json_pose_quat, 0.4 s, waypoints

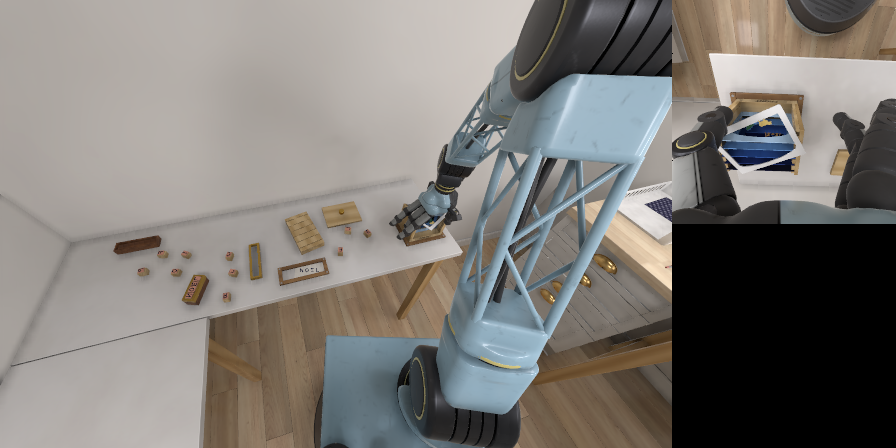R 579 -112 136, -1 -1 -100, -27 96 -1, 140, tips 0 -83 176, 30 122 160, 0 81 179, -30 125 157. Camera 16 205 825, 63 2 -78, 3 -100 0
{"arm": {"position": [0.579, -0.112, 0.136], "rotation": [0.006, 0.139, -0.990, 0.004], "gripper": 0.140, "thumb": [0.000, -0.083, 0.176], "index": [0.030, 0.122, 0.160], "middle": [0.000, 0.081, 0.179], "ring": [-0.030, 0.125, 0.157]}}

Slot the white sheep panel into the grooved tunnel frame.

{"arm": {"position": [0.609, -0.102, 0.136], "thumb": [0.000, -0.084, 0.176], "index": [0.030, 0.126, 0.156], "ring": [-0.030, 0.125, 0.156]}}
